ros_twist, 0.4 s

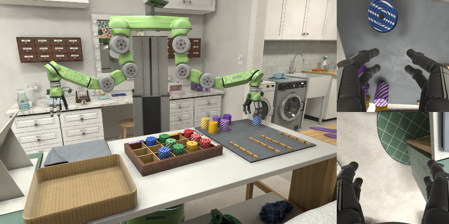R 179 -557 178, 0 0 -100, 100 1 0, 126, tips 18 -74 147, 18 74 147, -18 74 147, -18 -74 147. L 187 670 112, 0 -1 -100, 94 35 0, 51, tips 19 33 147, 18 -34 147, -18 -34 147, -18 34 147. Base. Camera 1562 -40 535, -96 10 -27, 11 99 -1

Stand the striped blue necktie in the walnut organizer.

right_twist: {linear: {x: 0.000, y: 0.001, z: 0.001}, angular: {x: 0.00, y: 0.00, z: 0.00}}
right_gripper: {position: 0.126}
right_thumb: {thumb_x: 0.000, thumb_y: 0.000, thumb_z: 0.000}
right_index: {index_x: 0.000, index_y: 0.000, index_z: 0.000}
right_middle: {middle_x: 0.000, middle_y: 0.000, middle_z: 0.000}
right_ring: {ring_x: 0.000, ring_y: 0.000, ring_z: 0.000}
left_twist: {linear: {x: -0.099, y: 0.137, z: -0.007}, angular: {x: 0.00, y: 0.00, z: 0.00}}
left_gripper: {position: 0.051}
left_thumb: {thumb_x: 0.000, thumb_y: 0.000, thumb_z: 0.000}
left_index: {index_x: 0.000, index_y: 0.000, index_z: 0.000}
left_middle: {middle_x: 0.000, middle_y: 0.000, middle_z: 0.000}
left_ring: {ring_x: 0.000, ring_y: 0.000, ring_z: 0.000}
cmd_vel: {linear: {x: 0.000, y: 0.000}, angular: {z: 0.000}}
